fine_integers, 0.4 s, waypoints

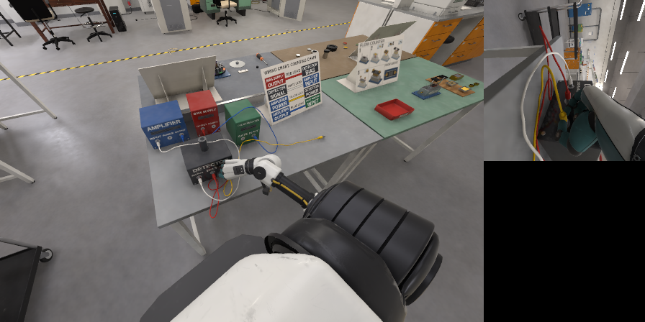R 436 -263 911, 75 -6 -66, 20 97 14, 3, tips 19 33 107, 18 57 109, 6 45 63, -10 43 56, -22 42 51. Base. Head -38 52. Camera 50 -51 1536, 48 -38 -79, -62 -79 0
43631,-26311,91061,3064,22747,579,274,1870,3300,10724,1836,5670,10861,627,4479,6255,-1004,4331,5569,-2207,4187,5091,0,0,0,-6649,9075

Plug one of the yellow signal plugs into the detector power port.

43458,-26347,91115,3066,22769,582,1155,1871,2546,10788,1776,6478,10786,627,4452,6321,-1010,4294,5663,-2136,4102,5154,-25,6,-2,-6640,9075
